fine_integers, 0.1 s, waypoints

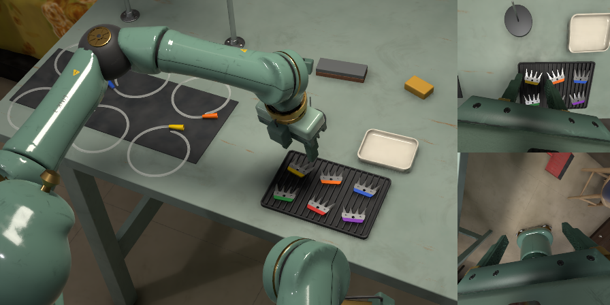R 535 -98 171, 0 0 -100, 0 -100 0, 110. L 660 350 65, 17 11 -98, 60 -80 1, 46. Camera 418 -507 1062, 9 66 -74, 97 -24 -10
53516,-9755,17149,31409,4,-27,11000,65950,35006,6462,-29145,-9682,-3058,4649

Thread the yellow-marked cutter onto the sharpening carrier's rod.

53515,-9704,17118,31410,4,-13,11000,65862,34828,2878,-29196,-9680,-3003,4649
